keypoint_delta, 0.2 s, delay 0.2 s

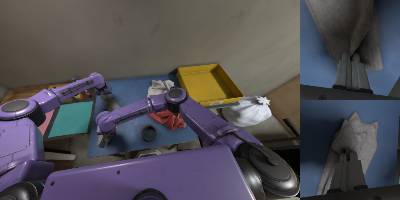R -270 647 153, -31 95 -6, -93 -32 -17, 4. L -327 655 438, -1 100 5, -98 0 -17, 4. Base. Head -8 58. Camera 673, 0 85 53, 100 0 0

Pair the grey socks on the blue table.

R501496500515504503485494497 L500498500464499494532500506 B500500500
